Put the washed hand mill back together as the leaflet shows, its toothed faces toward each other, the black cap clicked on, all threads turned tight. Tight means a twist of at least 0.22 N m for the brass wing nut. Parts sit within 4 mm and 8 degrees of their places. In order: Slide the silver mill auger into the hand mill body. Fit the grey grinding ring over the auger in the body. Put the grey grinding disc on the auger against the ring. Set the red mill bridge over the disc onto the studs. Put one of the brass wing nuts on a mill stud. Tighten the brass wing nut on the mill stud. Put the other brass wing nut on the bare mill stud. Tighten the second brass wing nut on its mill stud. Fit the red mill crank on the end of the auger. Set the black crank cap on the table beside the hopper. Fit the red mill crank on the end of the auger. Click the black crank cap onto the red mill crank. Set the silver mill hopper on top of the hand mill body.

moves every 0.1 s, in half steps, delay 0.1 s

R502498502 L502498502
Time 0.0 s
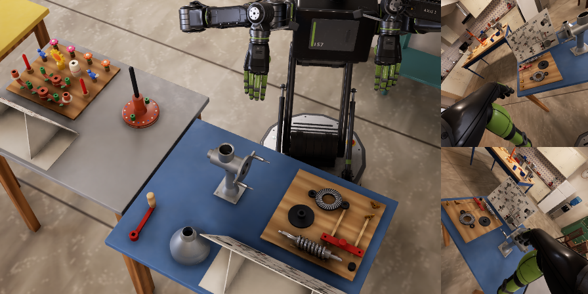C553 R524835564500600499488499401096t515488623i521606624m504606625r487607622l472604602e469819627 L617836572499600500512500599096t515512623i521394624m504394625r487393622l472396602e697803594

B503501495
B511503483
B521505467
B531506452
B539507440
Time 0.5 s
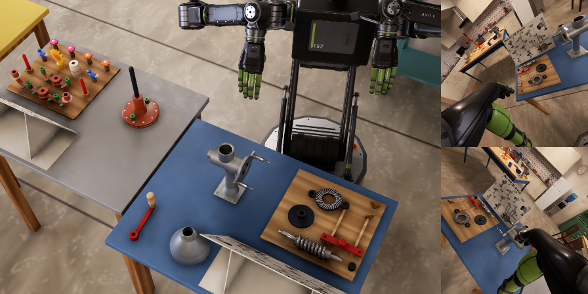C553 R517834564500600499479499402096t515488623i521606624m504606625r487607622l472604602e468819630 L610836564499600500521501598096t515512623i521394624m504394625r487393622l472396602e691803577

B543508433
B544509431
B542508433
B538507440
B531506452
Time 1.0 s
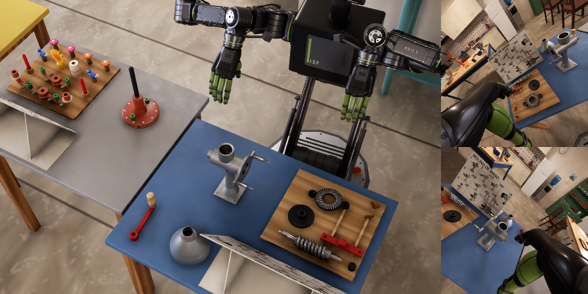C553 R498835561499600500458500409096t515488623i521606624m504606625r487607622l472604602e465819637 L589836540500600501542500591096t515512623i521394624m504394625r487393622l472396602e673803541

B521505467
B510503483
hold
hold
hold
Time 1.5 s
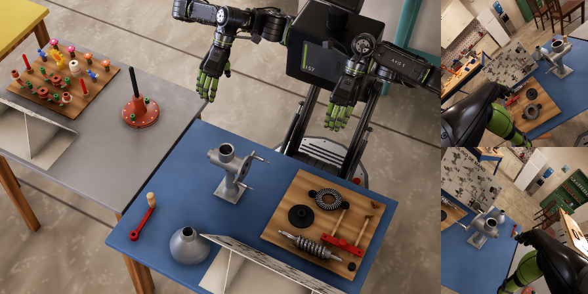C553 R491834563499600499450499413096t515488623i521606624m504606625r487607622l472604602e464819642 L580836535500600500550500587096t515512623i521394624m504394625r487393622l472396602e661803523

hold
hold
hold
hold
hold
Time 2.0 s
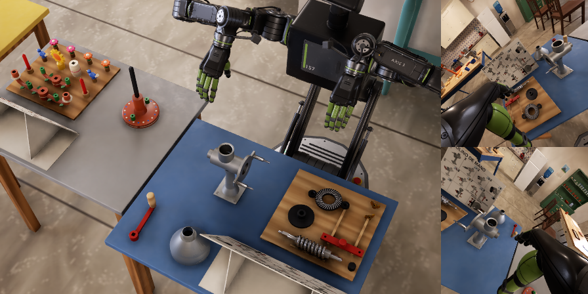C553 R490835562500600500450500413096t515488623i521606624m504606625r487607622l472604602e464819641 L579836534500600500550500587096t515512623i521394624m504394625r487393622l472396602e661803523

L499508492t500498501i500502501m500502500r500502500l500502501
L496522475t500489501i500512501m500512500r500512500l500509505
L490540454m500512500r500512500l500508504
L487554437t500487500i500512500m500512500r500512500l501507503
L485562426t500488500i500511500m500512500r500512500l501511503
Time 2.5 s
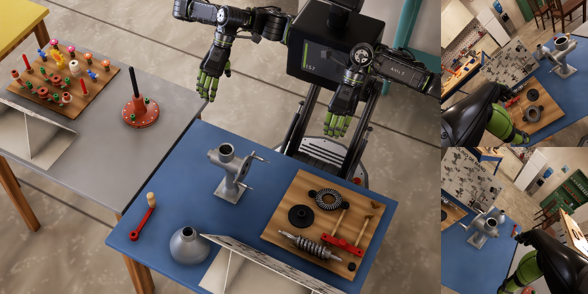C553 R490835563500600500450499413096t515488623i521606624m504606625r487607622l472604602e464819641 L577843527500600500550500587081t515502624i521406625m504405625r488405622l472405607e661807521

L483564422t500487500i500512500m500512500r500512500l500512502
L482566420t500493500i500509500m500511500r500510500l499504500e503542484
L482564420500500502500t500495500m500505500r500505500e500538488
L482564420i500501500m500500499r500503500l500501499e496538487
L482564420t500490499i500505499m500501499l500503500e490538486
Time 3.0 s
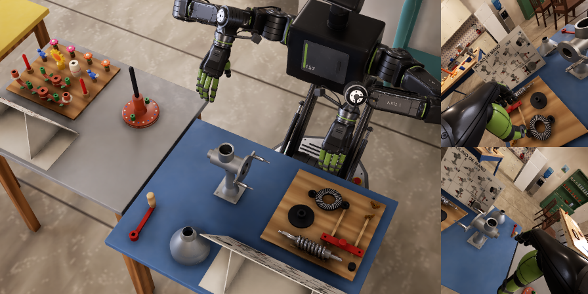C553 R490835563500600500450499413096t515488623i521606624m504606625r487607622l472604602e464819641 L572861505500600501550499587053t515488624i521420626m504420625r488419622l472415609e662819517

L480564419t500499500i500502500m500501500e486532487
L480564417t500493500i500504500m500504501
L480562417t500503500i500498500m500501500
L480564419i500498500
L480566419t500504500m500499500
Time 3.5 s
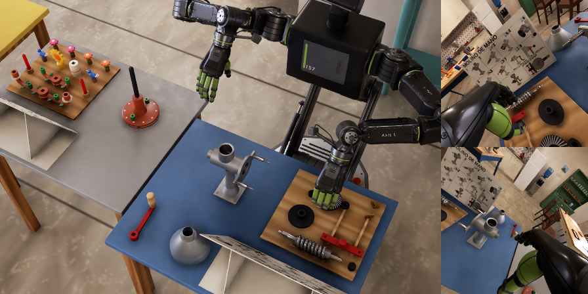C553 R490835563500600500450499413096t515488623i521606624m504606625r487607622l472604602e464820641 L567881481501600501550499587048t515484624i521422625m504421625r488420622l472418609e656830512

L481566422
L483566426
L485564436e467526492
L490550456
L492532474
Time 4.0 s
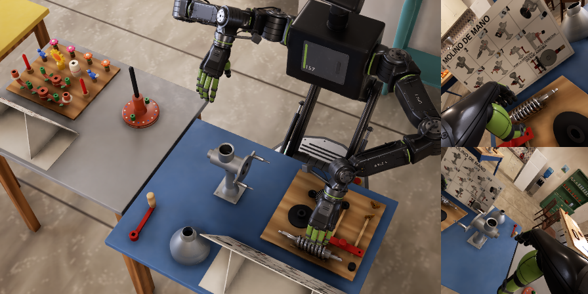C553 R490835562500600500450500413096t515488623i521606624m504606625r487607622l472604602e464820641 L563897463501600501550499587050t515486624i521421625m504421625r488420622l472418609e649837510

L496514489
L498502498500498502500
hold
hold
hold
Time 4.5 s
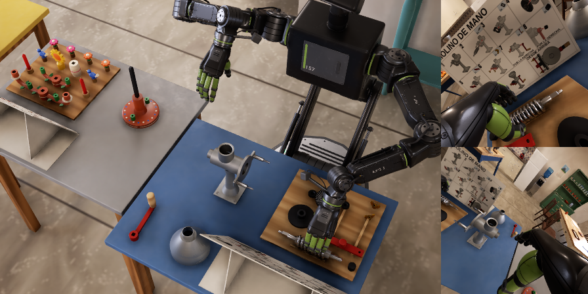C553 R490835563500600500450499413096t515488623i521606624m504606625r487607622l472604602e464820641 L562901461500600500549500587050t515486624i521421625m504421625r488420622l472418609e646840509

hold
L502496502
R504496503
hold
L502496502
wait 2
L502508500498500502500
L504522501
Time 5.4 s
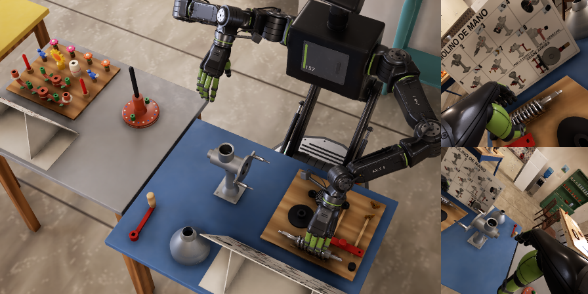C553 R491834563500600500450500413096t515488623i521606624m504606625r487607622l472604602e464820641 L562900461500600500549500587050t515486624i521421625m504421625r488420622l472418609e646839509

L504536499496500501500
L504542499496500501500
L502542500496500501500
L502536500
L502524502
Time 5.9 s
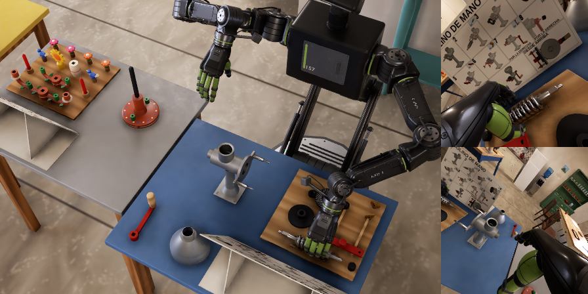C553 R491834563500600500450500413096t515488623i521606624m504606625r487607622l472604602e464820641 L562911461499600497549503587050t515486624i521421625m504421625r488420622l472418609e646845509

L502514502
L500506502
L502500500
L502498500
hold
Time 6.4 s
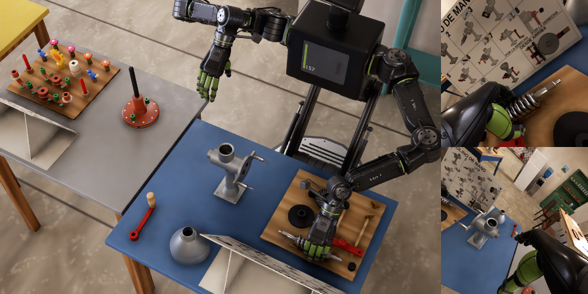C553 R491834563500600500450500413096t515488623i521606624m504606625r487607622l472604602e464820641 L562914461499600497549504587050t515486624i521421625m504421625r488420622l472418609e646847509

Lt500495500i500505500m500505500r500505500l500505500
hold
Lt500495500i500505500m500505500r500505500l500505500
Lt500496500i500499500m500499500r500501500l500505500
R502498502 Lt500496500i500499500m500499500r500499500l500505500
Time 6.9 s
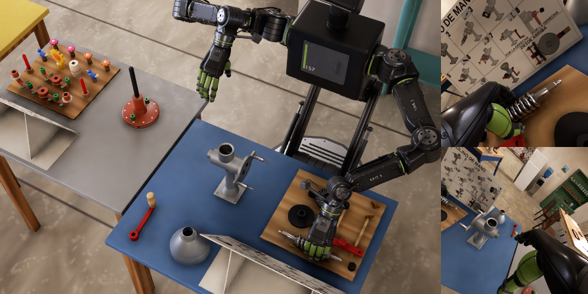C553 R491834563500600500450500413096t515488623i521606624m504606625r487607622l472604602e464820641 L562914460498600497549504587041t515481624i521425625m504425625r488424622l472424609e646847509

Lr500499500l500505500
Lt500496500l500505500
Lt500496500l500502500
Ll501500500
Lt500497500i500503500m500502500r500501500l500498500
Lt501486497i500509499m500505499r500502499
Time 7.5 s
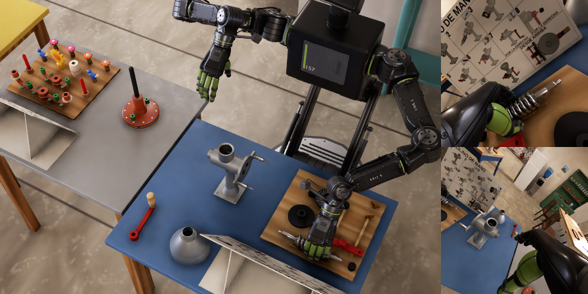C553 R491834563500600500450500413096t515488623i521606624m504606625r487607622l472604602e464820641 L562914461499600497549504587037t515475624i521424626m504423626r487423622l472427609e646847509

Lt502476492i500514497m500508498r500504499l500501500
Lt502472490i499515496m500509497r500505499l500501500
Lt502472490i499517496m500510497l500502500
Lm500510498
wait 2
L502490502
L502482502
L499466506
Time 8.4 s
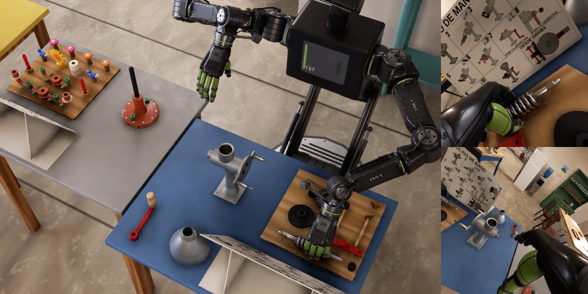C553 R490834562500600500450500413096t515488623i521606624m504606625r487607622l472604602e464820641 L563913461499600497550503587034t516474624i521425625m504425625r487425621l472429609e646846509

L494446511e500470498
L485426530502500500500
L473418548
L463420569502502498500
L459426580
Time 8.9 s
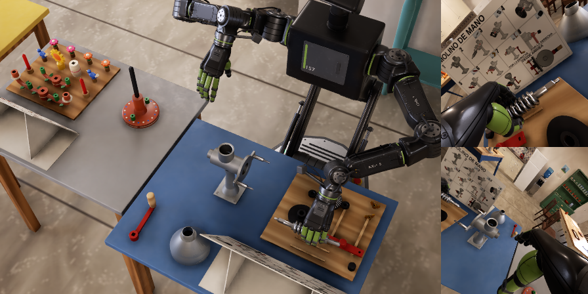C553 R491834563499600500450500413096t515488623i521606624m504606625r487607622l472604602e464820641 L557897470499600498550502587034t516474624i520425625m504425625r487425621l472429609e646838509

L456430586502500498500
L454432587502500498500e457460501
L451436583502500498500e447458503
L451444572502500498500e442466504
L458462553e453480504
